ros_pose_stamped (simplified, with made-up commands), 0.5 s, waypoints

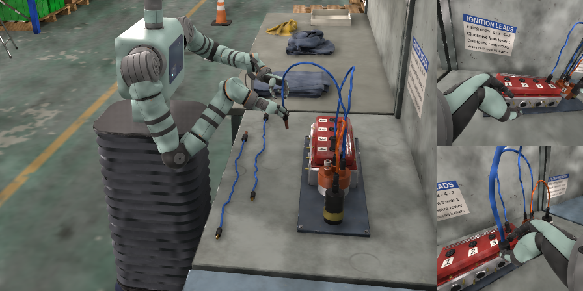R 467 -54 1022, 56 56 -60, 71 -71 0, 4, tips 13 27 104, 18 49 105, 6 37 53. L 437 158 1002, 15 -82 -55, -98 -17 0, 14, tips 12 -21 104, 13 -58 105, 5 -36 62. Base. Camera 573 -1705 1729, -18 88 -45, 98 18 -4
right_pose: {position: {x: 0.4668, y: -0.0538, z: 1.0218}, orientation: {x: -0.826, y: -0.344, z: -0.412, w: 0.170}}
right_gripper: {position: 0.0039}
right_thumb: {thumb_x: 0.0129, thumb_y: 0.0269, thumb_z: 0.1039}
right_index: {index_x: 0.0178, index_y: 0.0493, index_z: 0.1055}
right_middle: {middle_x: 0.0056, middle_y: 0.0375, middle_z: 0.0526}
left_pose: {position: {x: 0.4374, y: 0.1582, z: 1.0024}, orientation: {x: 0.675, y: -0.566, z: 0.363, w: 0.304}}
left_gripper: {position: 0.0136}
left_thumb: {thumb_x: 0.0121, thumb_y: -0.0210, thumb_z: 0.1043}
left_index: {index_x: 0.0128, index_y: -0.0579, index_z: 0.1052}
left_middle: {middle_x: 0.0051, middle_y: -0.0364, middle_z: 0.0619}
base: {forward: 0.0000, left: 0.0000, turn_left: 0.000}

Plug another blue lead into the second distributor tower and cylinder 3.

right_pose: {position: {x: 0.5301, y: -0.0523, z: 1.0210}, orientation: {x: -0.826, y: -0.345, z: -0.412, w: 0.170}}
right_gripper: {position: 0.0000}
right_thumb: {thumb_x: 0.0178, thumb_y: 0.0452, thumb_z: 0.0966}
right_index: {index_x: 0.0171, index_y: 0.0301, index_z: 0.0964}
left_pose: {position: {x: 0.4378, y: 0.1584, z: 1.0026}, orientation: {x: 0.675, y: -0.566, z: 0.363, w: 0.304}}
left_thumb: {thumb_x: 0.0122, thumb_y: -0.0206, thumb_z: 0.1043}
left_index: {index_x: 0.0123, index_y: -0.0580, index_z: 0.1051}
left_middle: {middle_x: 0.0047, middle_y: -0.0367, middle_z: 0.0618}
base: {forward: 0.0000, left: 0.0001, turn_left: 0.000}
